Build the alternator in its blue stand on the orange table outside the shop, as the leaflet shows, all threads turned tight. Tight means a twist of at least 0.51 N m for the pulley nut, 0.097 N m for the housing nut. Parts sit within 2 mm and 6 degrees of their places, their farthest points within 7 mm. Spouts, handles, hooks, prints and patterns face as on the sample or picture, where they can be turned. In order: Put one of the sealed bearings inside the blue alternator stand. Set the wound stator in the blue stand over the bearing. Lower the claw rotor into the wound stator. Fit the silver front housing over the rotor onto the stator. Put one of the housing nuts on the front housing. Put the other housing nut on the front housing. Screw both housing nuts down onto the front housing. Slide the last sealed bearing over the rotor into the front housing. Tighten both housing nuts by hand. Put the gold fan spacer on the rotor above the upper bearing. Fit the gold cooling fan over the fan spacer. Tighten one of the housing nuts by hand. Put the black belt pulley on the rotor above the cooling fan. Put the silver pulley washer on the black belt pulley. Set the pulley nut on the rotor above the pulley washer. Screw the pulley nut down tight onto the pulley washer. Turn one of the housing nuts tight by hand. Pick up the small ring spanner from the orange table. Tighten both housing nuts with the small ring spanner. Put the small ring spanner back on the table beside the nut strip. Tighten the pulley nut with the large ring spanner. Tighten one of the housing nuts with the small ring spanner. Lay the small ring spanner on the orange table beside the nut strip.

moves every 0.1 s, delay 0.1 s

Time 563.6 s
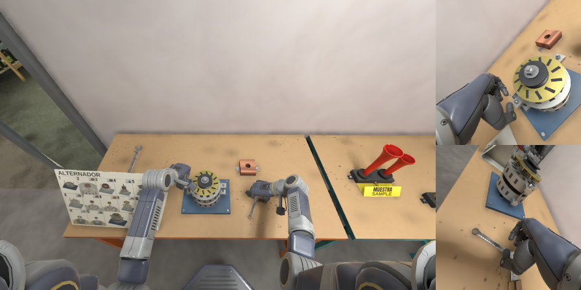C550 R546702333499600501408498540011t517528607i518566608m506543575r490540566l479539560e553634254 L465673341500600500473500404007t518469606i518436608m506456574r490459566l478461560e448635240 E500550

R495513489500502500500
R495514490
R496512494500501500500
R498510497
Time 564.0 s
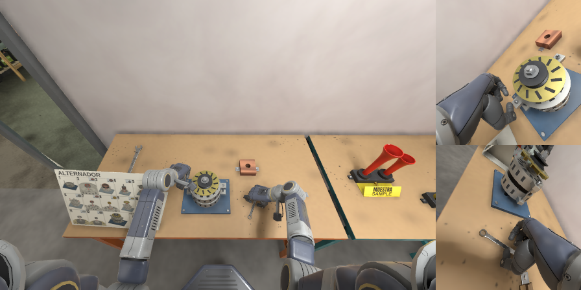C550 R544708329498600501409498542011t517528607i518566608m506543575r490540566l479539560e552634251 L465673341500600500473500404007t518469606i518436608m506456574r490459566l478461560e448635240 E500550

R500506498
R501502499
hold
hold
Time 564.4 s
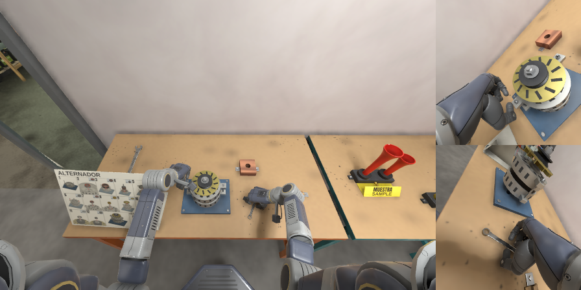C550 R544710329498600501409498542011t517528607i518566608m506543575r490540566l479539560e552634251 L465673341500600500473500404007t518469606i518436608m506456574r490459566l478461560e448635240 E500550

hold
R499500499
R499501499
R500502499
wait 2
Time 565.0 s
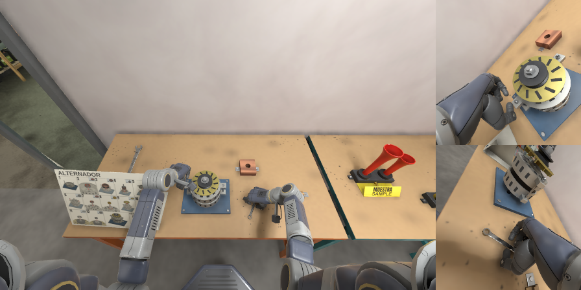C550 R544711329498600501409498542011t517528607i518566608m506543575r490540566l479539560e552634252 L465673341500600500473500404007t518469606i518436608m506456574r490459566l478461560e448635240 E500550

R500500499t500502500i500498500
Rt500505500i500495500
hold
Ri501495500
Ri501495500
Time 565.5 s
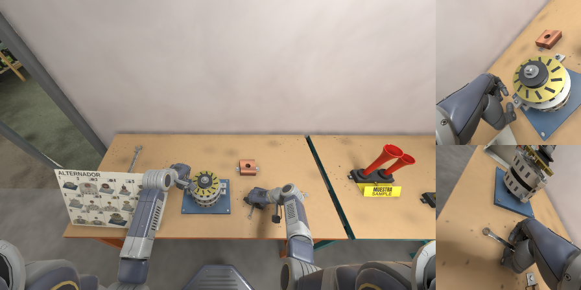C550 R544711329498600501409498542005t517532607i518562608m506543575r490540566l479539560e552634252 L465673341500600500473500404007t518469606i518436608m506456574r490459566l478461560e448635240 E500550

R500501499t500502500i501495500
Rt500502500i500495500
R500501499t500500499i500499500
Rt500501499i500498499m500500499l500500499
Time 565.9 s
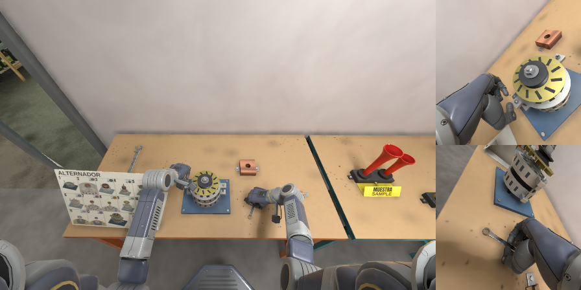C550 R544711329498600501409498542001t517534607i519557608m506543575r490540566l479539560e552634252 L465673341500600500473500404007t518469606i518436608m506456574r490459566l478461560e448635240 E500550

Rt501503498i501497498m500500497r500500497l501500497
R500501499
Rt500504499i500496499m500500497r500500497l501500497
Rt500503499i500496499m500500497r500500497l500500498
Rm500500497l500500498
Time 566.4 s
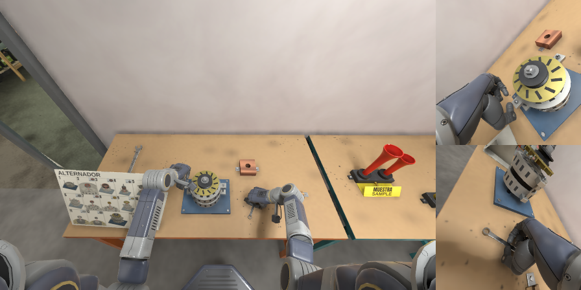C550 R544711329498600501409498542000t518534606i519556607m506543571r490540563l479539557e552634252 L465673341500600500473500404007t518469606i518436608m506456574r490459566l478461560e448635240 E500550

R500502499m500500497r500501498l500501498
hold
hold
R500497499
R500494499
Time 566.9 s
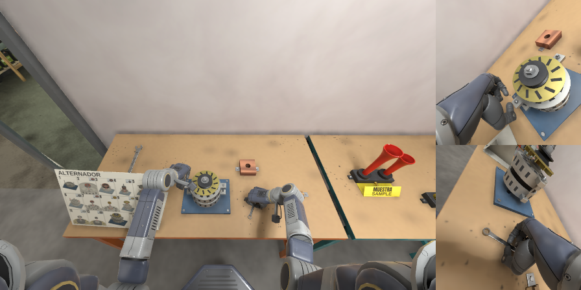C550 R544711329498600501409498542000t518534606i519556608m506543567r490541560l479540554e552634252 L465673341500600500473500404007t518469606i518436608m506456574r490459566l478461560e448635241 E500550

R500490499t500504499i501496498m500501499r499501499
R500487499t500505498i501495498l500501499
R500485498t501506497m500501498r500501498l500501498
R500486498t501507497i501495498m500500497r500501498
